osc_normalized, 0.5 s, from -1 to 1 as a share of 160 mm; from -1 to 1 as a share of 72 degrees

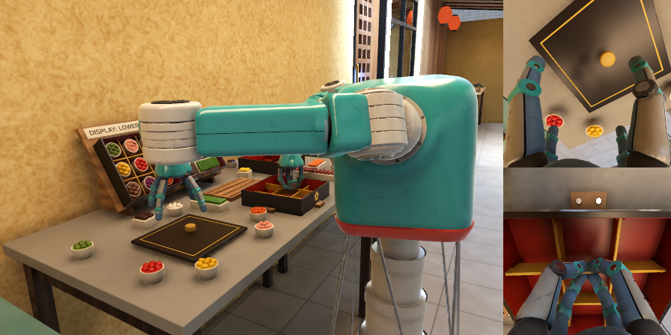R 343 -267 816, 0 0 -100, -54 84 0, 4, tips 0 -8 122, 9 0 122, 0 9 122, -9 0 122. L 502 178 893, 0 0 -100, 0 -100 0, 126, tips 0 73 123, 73 0 123, 0 -73 123, -73 0 123. Base. Camera 12 892 1188, 37 -90 -24, -93 -37 -4

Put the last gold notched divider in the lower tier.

[0.005, 0.002, -0.041, 0.000, 0.000, 0.000, 0.86, 0.000, -0.077, 0.035, 0.102, 0.006, 0.051, 0.000, 0.089, 0.038, -0.101, 0.006, 0.050, 0.000, 0.000, 0.000, 0.000, 0.000, 0.000, -1.00, 0.000, 0.000, 0.000, 0.000, 0.000, 0.000, 0.000, 0.000, 0.000, 0.000, 0.000, 0.000, 0.000, 0.000, 0.000]
